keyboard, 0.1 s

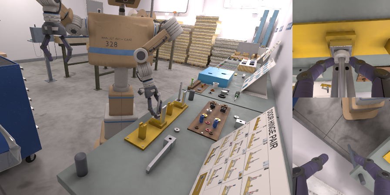R -378 165 700, 0 100 0, 100 0 7, 50, tips 0 -33 146, 0 33 147. L 91 414 709, 36 90 -25, 58 0 82, 24, tips 0 22 145, 0 -19 146. Base. Camera 1311, 3 42 91, 100 -8 0

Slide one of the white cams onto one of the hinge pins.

L> f1 x15
